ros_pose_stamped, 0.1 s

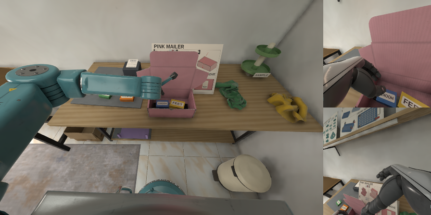R 614 -330 525, -6 82 -57, 100 8 0, 92, tips 15 -7 124, 21 99 126, 4 100 125. L 569 26 150, 34 -40 -85, -75 -66 1, 26, tips 15 -26 125, 21 -67 126, 4 -67 125. Base. Head 2 53. Camera 164 2 541, 61 2 -79, 3 -100 0
right_pose: {position: {x: 0.6141, y: -0.3305, z: 0.5253}, orientation: {x: -0.601, y: -0.651, z: -0.316, w: 0.340}}
right_gripper: {position: 0.0915}
right_thumb: {thumb_x: 0.0153, thumb_y: -0.0066, thumb_z: 0.1242}
right_index: {index_x: 0.0211, index_y: 0.0993, index_z: 0.1255}
right_middle: {middle_x: 0.0041, middle_y: 0.1005, middle_z: 0.1253}
left_pose: {position: {x: 0.5695, y: 0.0256, z: 0.1504}, orientation: {x: 0.877, y: -0.395, z: 0.246, w: 0.118}}
left_gripper: {position: 0.0258}
left_thumb: {thumb_x: 0.0150, thumb_y: -0.0263, thumb_z: 0.1246}
left_index: {index_x: 0.0208, index_y: -0.0673, index_z: 0.1256}
left_middle: {middle_x: 0.0042, middle_y: -0.0669, middle_z: 0.1254}
base: {forward: 0.0000, left: 0.0000, turn_left: 0.000}
head: {pan: 0.033, tilt: 0.917}

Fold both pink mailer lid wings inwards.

right_pose: {position: {x: 0.6207, y: -0.3151, z: 0.4765}, orientation: {x: -0.601, y: -0.646, z: -0.323, w: 0.344}}
right_gripper: {position: 0.0701}
right_thumb: {thumb_x: 0.0153, thumb_y: 0.0064, thumb_z: 0.1242}
right_index: {index_x: 0.0211, index_y: 0.0873, index_z: 0.1255}
right_middle: {middle_x: 0.0041, middle_y: 0.0885, middle_z: 0.1253}
left_pose: {position: {x: 0.5828, y: 0.0614, z: 0.1731}, orientation: {x: 0.845, y: -0.435, z: 0.266, w: 0.160}}
left_gripper: {position: 0.0260}
left_thumb: {thumb_x: 0.0151, thumb_y: -0.0262, thumb_z: 0.1246}
left_index: {index_x: 0.0207, index_y: -0.0668, index_z: 0.1256}
left_middle: {middle_x: 0.0042, middle_y: -0.0664, middle_z: 0.1253}
